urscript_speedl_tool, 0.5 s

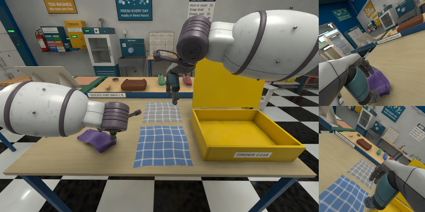R 60 238 473, 1 100 1, -10 -1 100, 56, tips 22 19 154, 34 96 155, 9 96 155. L -255 421 433, -19 97 15, 74 24 -63, 62, tips 21 -17 153, 34 -99 155, 9 -99 154. Base. Head 0 32. Camera 518, 0 52 85, 100 0 0

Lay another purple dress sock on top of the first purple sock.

speedl(in_tool([0.000, 0.000, 0.000, 0.00, 0.00, 0.00]), a=5) # right
rq_move(136) # right
set_thumb([0.000, 0.000, 0.000]) # right
set_index([0.000, 0.000, 0.000]) # right
set_middle([0.000, 0.000, 0.000]) # right
speedl(in_tool([-0.013, -0.177, 0.029, -0.36, 0.00, -0.19]), a=5) # left
rq_move(105) # left
set_thumb([0.000, 0.000, 0.000]) # left
set_index([0.000, 0.000, 0.000]) # left
set_middle([0.000, 0.000, 0.000]) # left
set_base([0.000, 0.000, 0.000])
set_head([0.00, 0.00])
